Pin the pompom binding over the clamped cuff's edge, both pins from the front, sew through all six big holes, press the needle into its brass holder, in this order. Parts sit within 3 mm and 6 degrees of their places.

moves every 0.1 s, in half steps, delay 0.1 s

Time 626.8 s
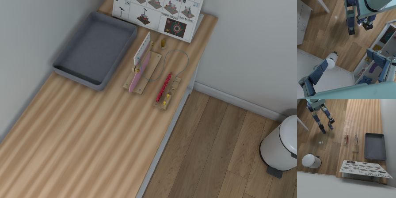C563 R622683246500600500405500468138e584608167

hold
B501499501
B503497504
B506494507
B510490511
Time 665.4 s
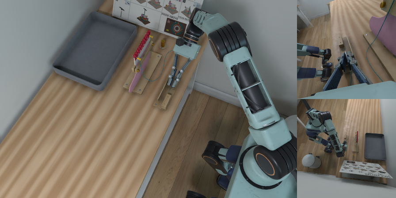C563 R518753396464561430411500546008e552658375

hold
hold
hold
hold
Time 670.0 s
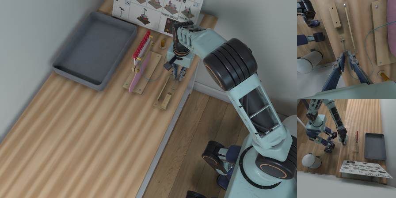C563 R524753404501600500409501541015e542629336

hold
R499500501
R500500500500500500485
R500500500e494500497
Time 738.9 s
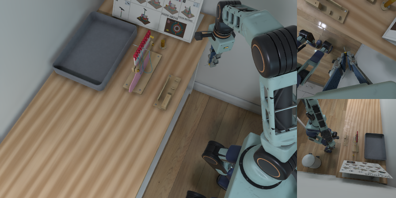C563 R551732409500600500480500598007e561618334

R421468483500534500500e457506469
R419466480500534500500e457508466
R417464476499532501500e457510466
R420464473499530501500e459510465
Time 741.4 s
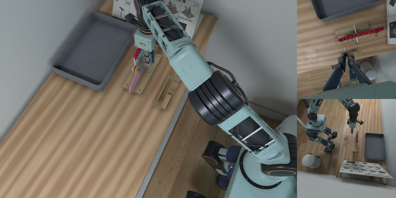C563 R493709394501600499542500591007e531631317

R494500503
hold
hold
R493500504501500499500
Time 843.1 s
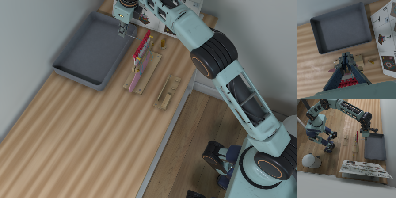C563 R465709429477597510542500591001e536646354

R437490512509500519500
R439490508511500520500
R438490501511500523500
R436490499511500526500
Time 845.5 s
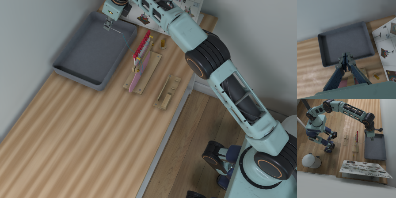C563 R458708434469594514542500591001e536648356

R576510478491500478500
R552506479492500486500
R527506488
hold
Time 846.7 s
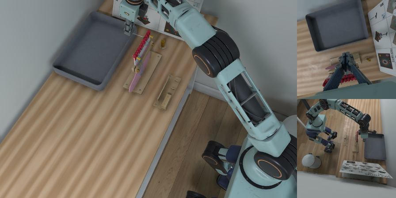C563 R473710430481598508542500591001e539643353

hold
hold
hold
hold
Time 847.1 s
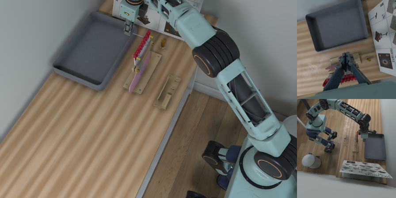C563 R473710430481598508542500591001e539643353

hold
hold
hold
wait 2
R506500497500500497500
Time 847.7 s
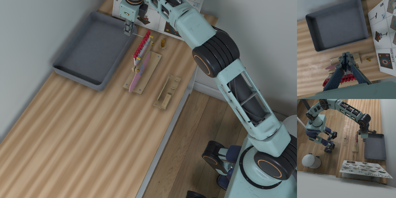C563 R473710430481598508542500591001e539643353

R511500495
R511500495
R510500496
R507500496
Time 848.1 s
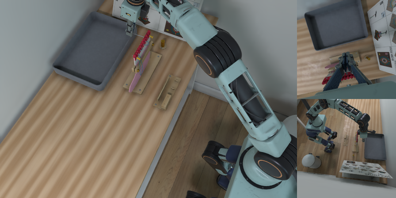C563 R476710429483598508542500591001e540641352

R506500497
R506500497
R507500496
hold
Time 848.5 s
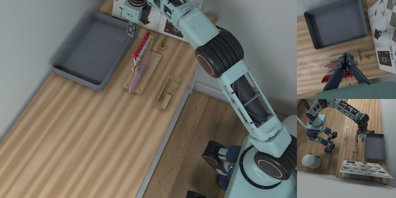C563 R477710428483598508542500591001e540639350

hold
hold
hold
R501500501
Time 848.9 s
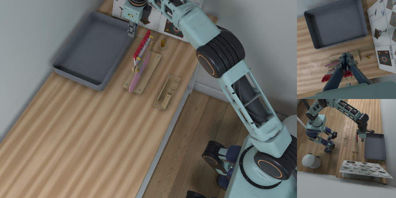C563 R477710428483598508542500591001e540639350

hold
hold
hold
hold
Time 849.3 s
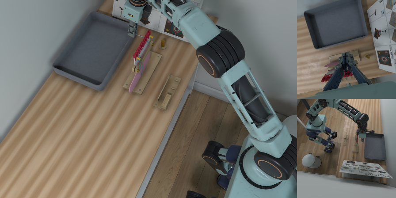C563 R477710428483598508542500591001e540639350

hold
R506500497
R509500495
R511500495
R511500495
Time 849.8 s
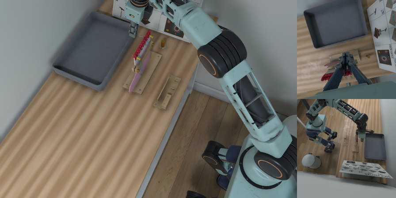C563 R479710427483598508542500591001e541637349

R511498495
R511498495
R511500495
R511500495
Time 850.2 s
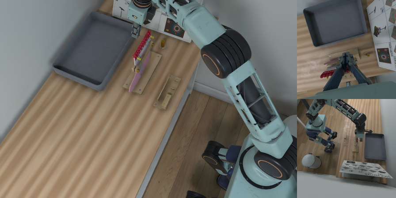C563 R481710426483598508542500591001e543635348

R511500495
R511500495
R510498496
R510498496
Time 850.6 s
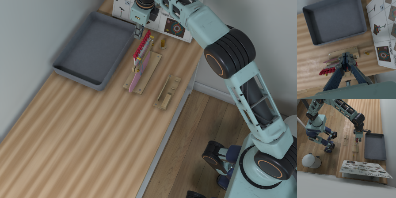C563 R484710425482598508542500591001e545633346

R506500497
R501500499500500500510
hold
hold
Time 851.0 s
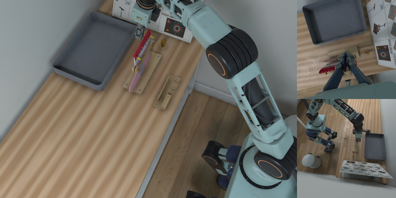C563 R484710424482598508542500591016e545632346

hold
R500496500
R499478501
R501458499501500501500
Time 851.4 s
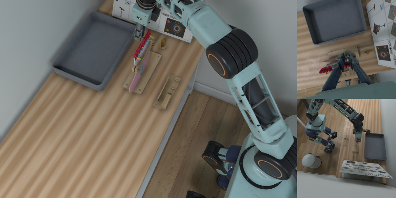C563 R484708424482598508542500591016e545632346

R519450491503500509500
R542454480508500517500
R567470472512500527500
R579488461513500532500
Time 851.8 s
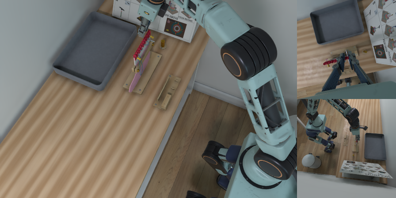C563 R492699421470595514542500591016e557620336

R573498467512500527500
R552502473508500517500
R526504487504500507500
hold
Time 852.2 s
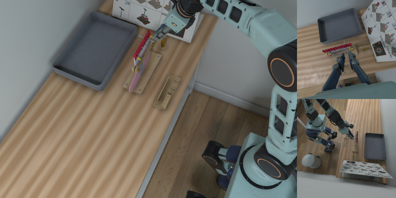C563 R504698415456588521542499591016e572612325

R500502500
hold
hold
hold
R492510491495500491540
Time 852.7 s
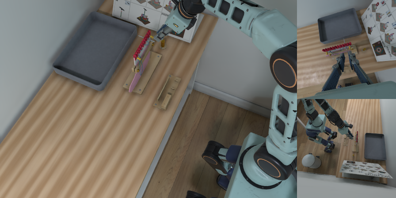C563 R504699415457588520542499591016e572612325

R482518484491500481540
R474526478488500476540
R472528476487500474540
R475524477488500476540
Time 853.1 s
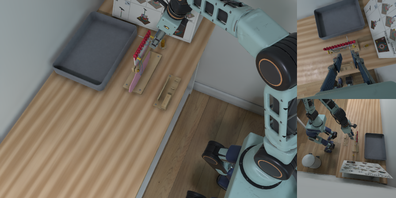C563 R499704411472595513542500591051e563616329

R479520481491500478540
R489512488495500486536
R497508497
R499514501
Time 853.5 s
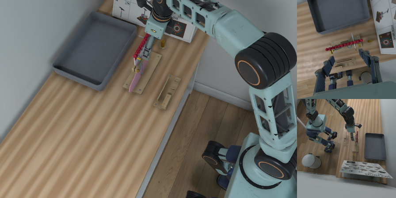C563 R497707408483598508542500591101e557619331

R496526501
R496532501
R499530501
R494516503
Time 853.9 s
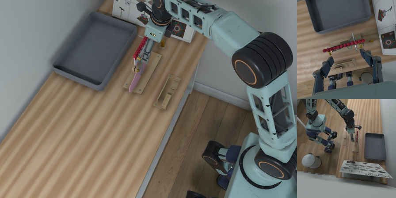C563 R496713409482598508542500591101e555620333

R490500504
R489492505
R490494504
hold
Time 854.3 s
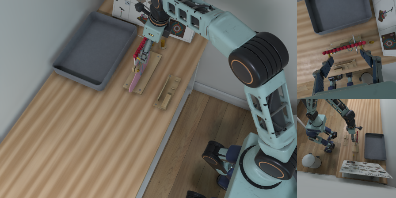C563 R494712409483598508542500591101e554621333

R494498503
hold
hold
hold
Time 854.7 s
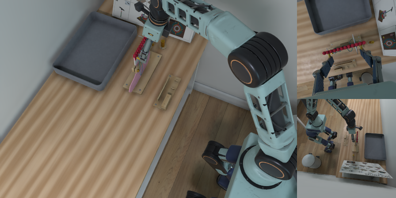C563 R494712409483598508542500591101e554621334

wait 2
R503480497
R511462495501498504460
R520460501507498513460
R520470509511500523460
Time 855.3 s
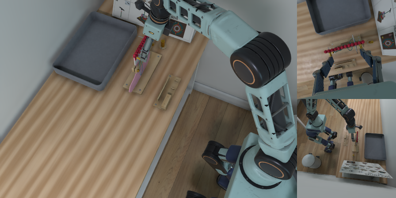C563 R495707409480598509541500591101e559618331

R517482515512500530500
R515490519513500532500
R515492519515500533460
R514492517516500534460
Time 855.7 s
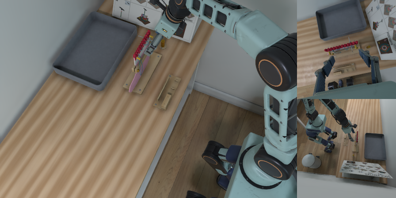C563 R499704412459590518541500591082e570613326

R514494517516500534460
R512498516516500534466
R508504512516500534500
R505510506516500534500
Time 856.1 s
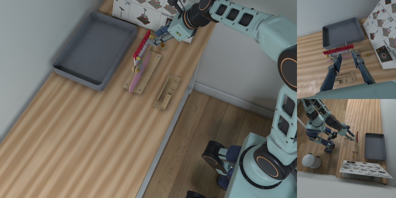C563 R502703416438573528541500591027e578611325

R503512503515500533500
R500516500515500533500
R499518501516500534500
R500518503517500536500
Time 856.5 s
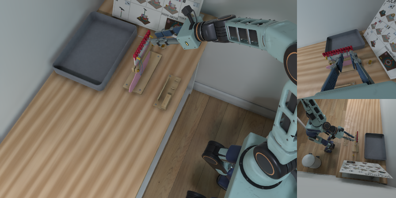C563 R502706416422552535541501591027e578612330

R500516503517500536500
R501516501516500534500e486532573
R501518501516500534500
R501518501516500534500
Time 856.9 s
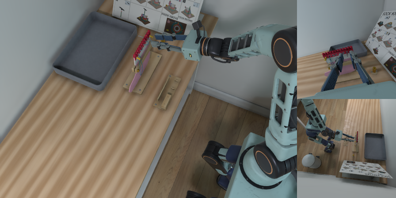C563 R502710416412525540542501591027e575619345

R499518499516498532500
R499514499513498529500
R500508500508500517500
hold
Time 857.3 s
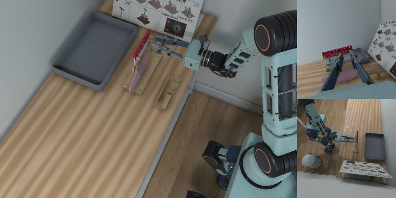C563 R503713416409501542542500591027e572629359

hold
hold
R491500503
R487498504
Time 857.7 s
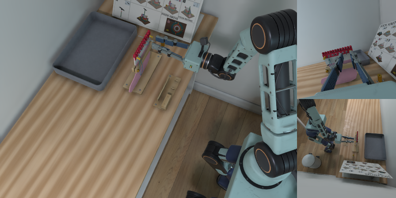C563 R503713417409500542542500591027e572629359

R483498505499498501500
R486498505
hold
R496500501
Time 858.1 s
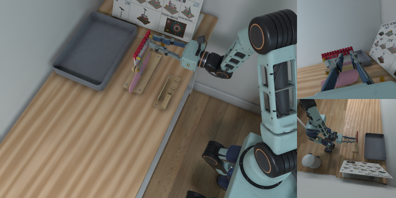C563 R500713418409500541541501591027e571630360

R497500500500500500473
hold
hold
R497502500
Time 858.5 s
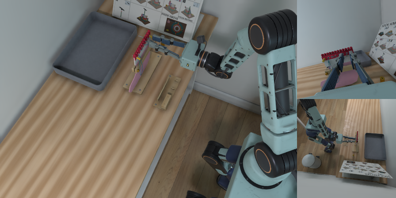C563 R500713418409500541541501591012e571630360

hold
hold
hold
R503500497
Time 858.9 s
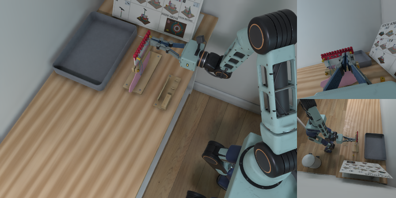C563 R500713418409500541541501591002e571630360

R507498496
R516498493
R522500491
R523500489
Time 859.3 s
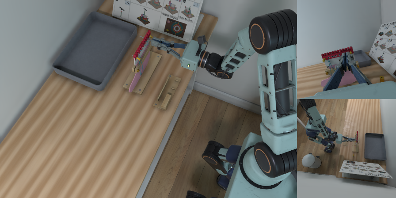C563 R502713417409500541541501591002e572629359

R523500489
R523500489
R523500489
R526500489499500496500
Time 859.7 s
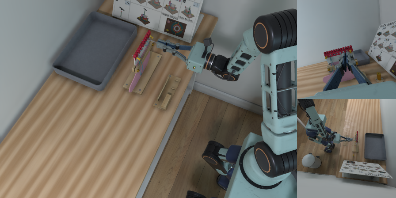C563 R507713414409500541541501591002e574628359

R531498490496500490500
R541494491492500483500
R551494493489500474500
R557496502487500468500
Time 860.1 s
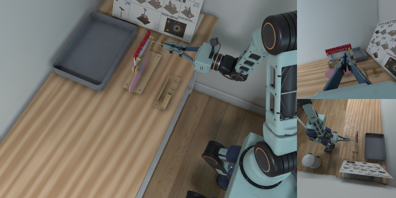C563 R515712412409510541541501591002e579621350

R556498510485500470500
R555500520487500471500
R554500523487500471500
R554500523487500471500
